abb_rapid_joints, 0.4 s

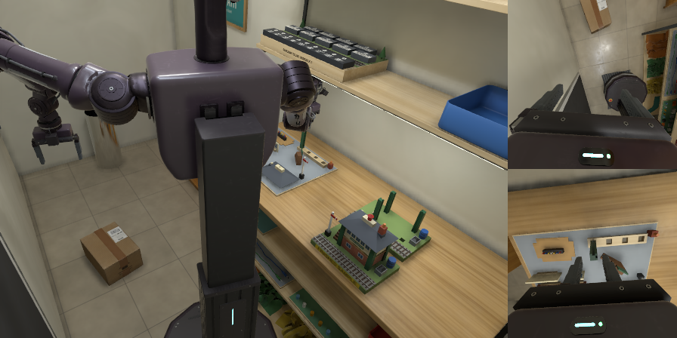R joints 38 22 26 49 1 -92 38, 561 -544 152, 0 0 -100, -96 -29 0, 37. L joints -48 121 12 96 -48 16 118, 438 462 207, 0 0 -100, 0 -100 0, 110. Torso joints 895. Base. Camera -728 169 941, 76 -28 -59, -31 -95 5
T_ROB_R: MoveAbsJ [37.8,21.8,25.8,49.5,1.4,-91.8,38.3], vmax, fine, tool0;
T_ROB_R: g_MoveTo 37.5;
T_ROB_L: MoveAbsJ [-48.1,120.7,12.2,95.5,-48.3,16.3,118.3], vmax, fine, tool0;
T_ROB_L: g_MoveTo 110.0;
Set_torso [895.4];
Set_base [0.0,0.0,0.0];

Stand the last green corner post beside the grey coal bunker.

T_ROB_R: MoveAbsJ [38.3,22.0,25.6,47.9,1.4,-90.7,38.3], vmax, fine, tool0;
T_ROB_L: MoveAbsJ [-48.1,120.7,12.2,95.6,-48.4,16.3,118.3], vmax, fine, tool0;
